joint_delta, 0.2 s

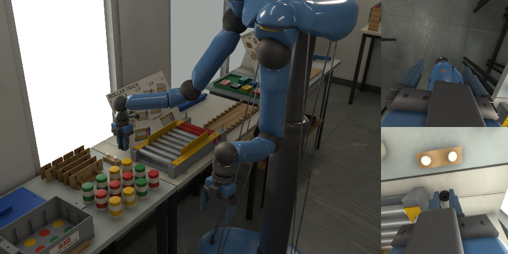R joints 6 25 62 1 -87 -52, 581 -263 49, 0 1 -100, 72 -69 -1, 23. L joints 40 -15 127 0 -103 -1, 302 401 147, 13 11 -99, 64 -77 0, 94. Torso joints 777. Base. Camera 623 1502 1081, -18 -87 -47, -98 19 2

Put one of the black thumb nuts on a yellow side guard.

R491441670500388580477 L501500500500500499500 B500500500
